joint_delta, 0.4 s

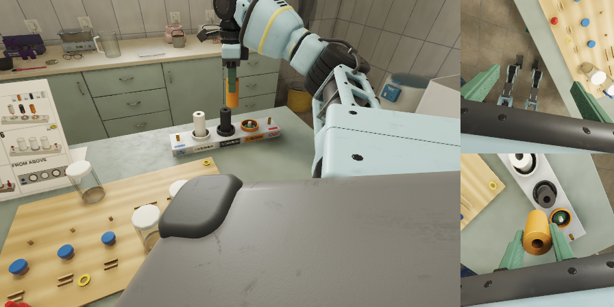R joints 112 90 -67 73 84 -111 -34, 348 -700 222, -2 1 -100, 28 -96 -1, 37. L joints 126 3 -67 84 -80 114 -94, 431 -34 318, 0 0 -100, 0 -100 0, 110. Torso joints 432. Base. Head -70 40. Camera 129 -80 502, 26 -72 -64, -94 -34 0

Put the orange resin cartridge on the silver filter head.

R450508485370484577365492 B500500500 E500500
